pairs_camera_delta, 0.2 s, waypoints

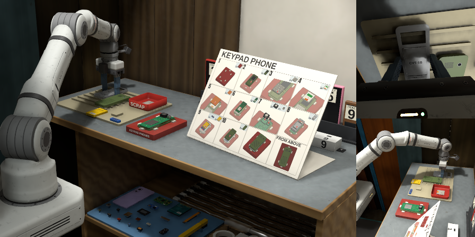R -260 -110 2094, -1 94 35, 76 23 -61, 57. Camera 665, 1 -94 -35

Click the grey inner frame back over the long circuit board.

position x=+1 y=-9 z=-4 grip=-13
